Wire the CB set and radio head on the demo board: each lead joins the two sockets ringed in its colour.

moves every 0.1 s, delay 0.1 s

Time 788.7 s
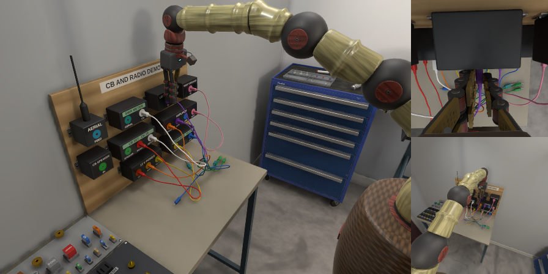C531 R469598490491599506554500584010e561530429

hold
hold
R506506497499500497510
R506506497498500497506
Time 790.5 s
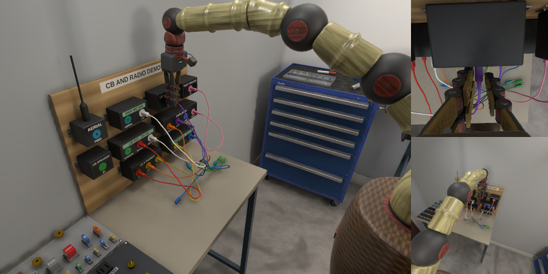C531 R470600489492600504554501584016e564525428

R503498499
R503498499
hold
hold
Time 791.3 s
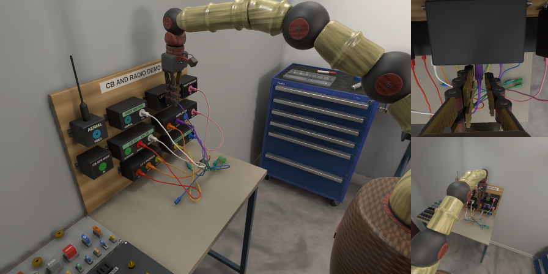C531 R471600489492600504554501584016e566522426

R510500494502500501500
R509500495
R506500497
hold
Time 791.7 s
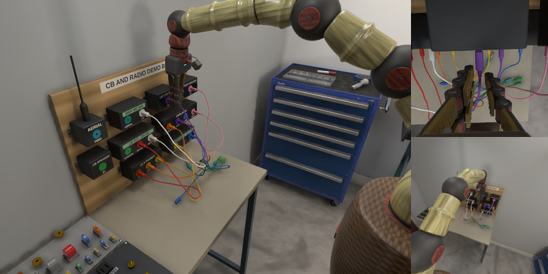C531 R474601486491599506554499584016e568517424

R502499500
hold
R503498500500500500483
hold
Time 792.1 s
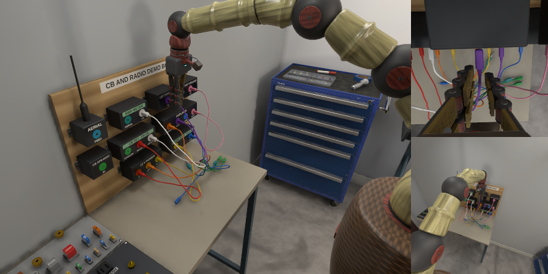C531 R474602486492599506554499584016e568517424

hold
hold
hold
hold
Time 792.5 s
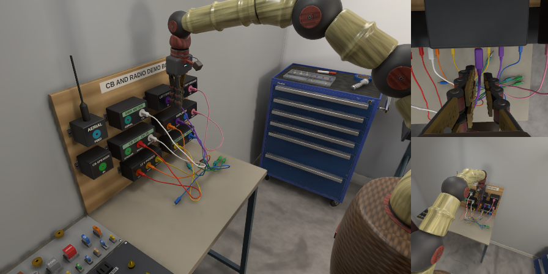C531 R474602486492599506554499584006e568517424

hold
hold
hold
hold
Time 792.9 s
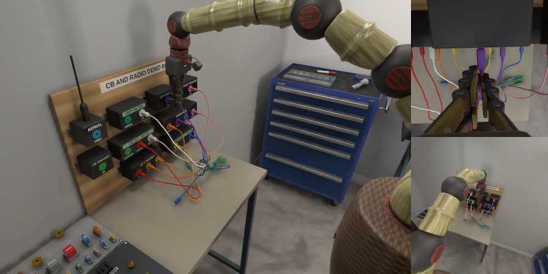C531 R474602486492599506554499584002e568517424

hold
hold
hold
R502497502501501502500
R501497503502501502500
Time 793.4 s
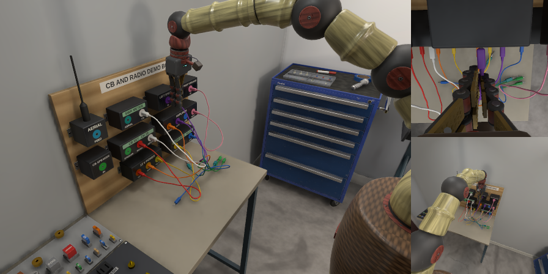C531 R474602486492599506553500585001e568517424

R498497505502501502500
R495497507502501502500
R492497509502501503500
R491497511
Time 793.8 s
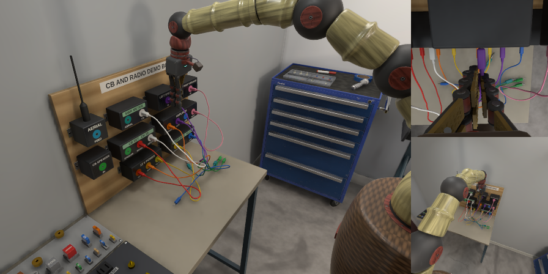C531 R474602486490599507553499585001e568518424

R489497513502502503500
R486498514
R485498515503501504500
R484498516
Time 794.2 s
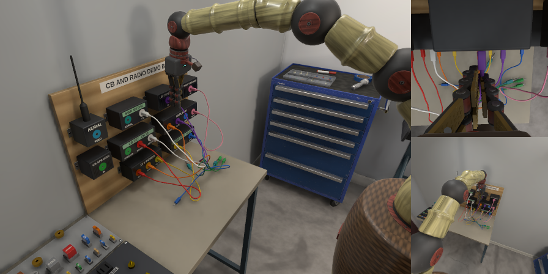C531 R473602486491599506554500584001e565523426

hold
R484498516
hold
hold
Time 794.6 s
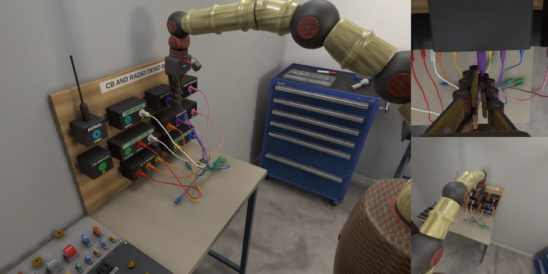C531 R473602486491599506554500584001e564524427

R484497517
R485496518
hold
R485496519
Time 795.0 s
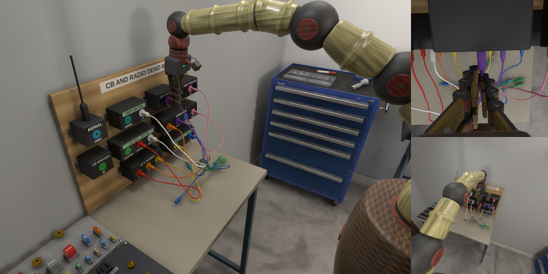C531 R473602486491599506554500584001e564525427

hold
hold
R490495515503501504500
R495495511503501503500
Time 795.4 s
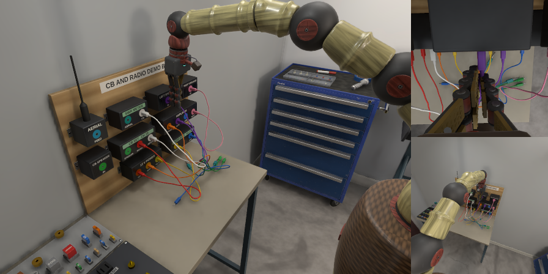C531 R473602486491599506554500584001e564525427

R501495507502501501500
R506495504501500500500
R506495504
R506495503
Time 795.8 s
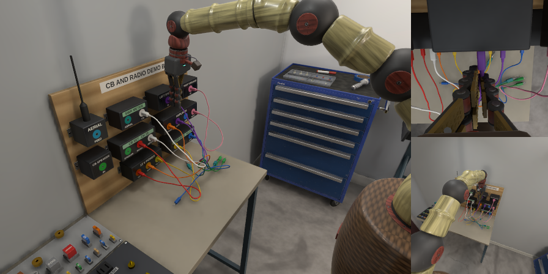C531 R473602486492600505553500585002e567520426

hold
hold
R505495503501502500517
hold
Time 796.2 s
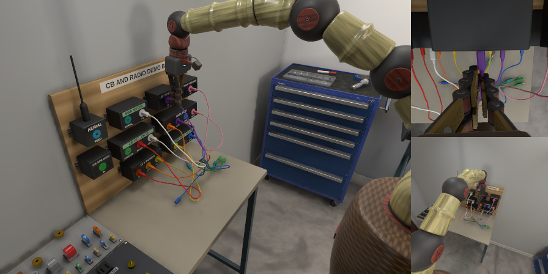C531 R473602486491599505553500585002e568518425

hold
R505495502501501501500
hold
hold
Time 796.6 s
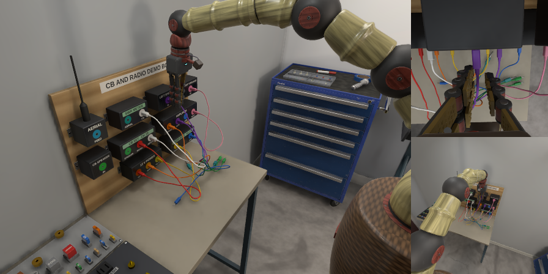C531 R475601488491599506554500584023e569517425

hold
hold
hold
hold
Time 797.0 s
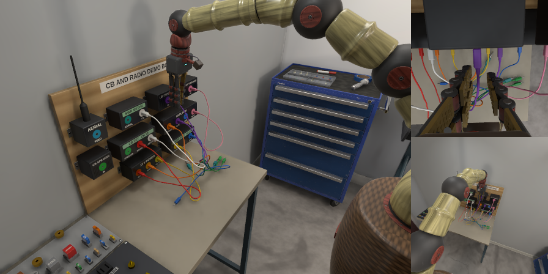C531 R474601487491599506554499584023e569517424

hold
R502498500
R504493500
R507483499
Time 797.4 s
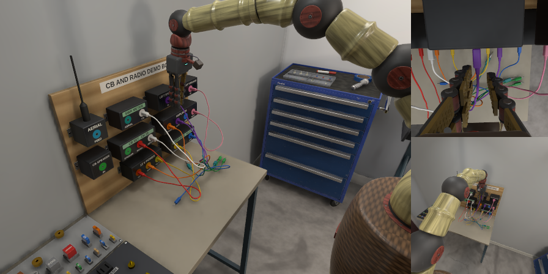C531 R475601487491599506554500584023e569517424

R513469500
R520457501
R528449503
R533444505
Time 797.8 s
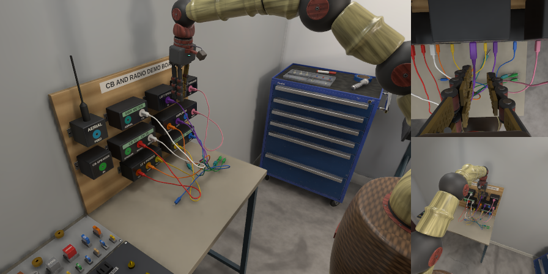C531 R480588487491599507554499584023e575508422

R539443507
R543446509
R547450510
R552456511
